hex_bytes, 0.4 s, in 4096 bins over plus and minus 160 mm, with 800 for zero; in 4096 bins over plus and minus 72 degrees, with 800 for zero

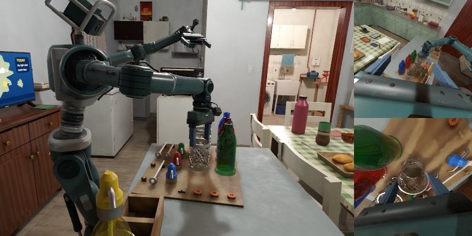R 94 298 874, -1 100 0, -69 0 -72, 77. L 108 -79 1282, 30 37 -88, -95 0 -32, 110. Base. Camera 421, 1 23 97, 100 -2 0

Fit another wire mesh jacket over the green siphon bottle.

8407D04228008008005FA800800800800800800000800800800
